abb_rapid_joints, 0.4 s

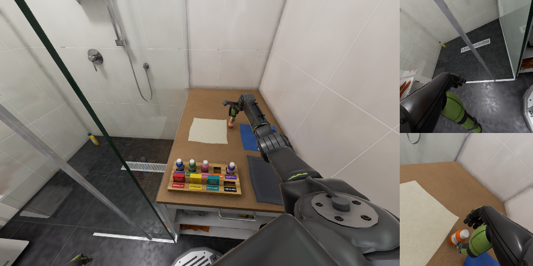R joints 54 37 -10 42 28 -57 6, 646 -554 908, 8 -1 -100, 90 -43 8, 47, tips 15 16 124, 21 78 125, 4 77 125, -13 78 122, -27 80 109. L joints -30 42 -3 120 22 -58 26, 281 320 724, -17 1 -98, -98 0 17, 96, tips 15 12 123, 21 -106 124, 4 -106 125, -13 -107 122, -28 -104 102. Torso joints 445. Base. Head -27 42. Camera 96 -39 1421, 66 -34 -67, -45 -89 0
T_ROB_R: MoveAbsJ [54.2,37.2,-10.5,42.1,27.9,-56.9,5.8], vmax, fine, tool0;
T_ROB_R: g_MoveTo 46.6;
T_ROB_R: Set_thumb [15.0,16.2,124.4];
T_ROB_R: Set_index [20.6,78.0,125.3];
T_ROB_R: Set_middle [4.1,77.5,124.7];
T_ROB_R: Set_ring [-12.5,78.1,121.7];
T_ROB_R: Set_little [-27.4,79.9,109.4];
T_ROB_L: MoveAbsJ [-30.1,42.0,-2.5,120.4,22.4,-57.8,25.6], vmax, fine, tool0;
T_ROB_L: g_MoveTo 96.0;
T_ROB_L: Set_thumb [15.0,12.0,123.1];
T_ROB_L: Set_index [21.1,-105.7,124.2];
T_ROB_L: Set_middle [4.0,-106.2,125.3];
T_ROB_L: Set_ring [-12.6,-106.9,121.5];
T_ROB_L: Set_little [-28.2,-104.4,102.2];
Set_torso [444.9];
Set_base [0.0,0.0,0.0];
Set_head [-27.0,41.9];

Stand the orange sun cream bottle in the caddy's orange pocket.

T_ROB_R: MoveAbsJ [53.6,36.8,-10.3,40.9,28.0,-55.3,5.4], vmax, fine, tool0;
T_ROB_R: g_MoveTo 46.5;
T_ROB_R: Set_thumb [15.1,16.2,124.4];
T_ROB_R: Set_index [20.6,78.8,125.2];
T_ROB_R: Set_middle [4.1,77.3,124.7];
T_ROB_R: Set_ring [-12.5,77.6,121.7];
T_ROB_R: Set_little [-27.3,80.1,109.4];
Set_base [0.1,0.0,0.0];
Set_head [-27.1,41.8];
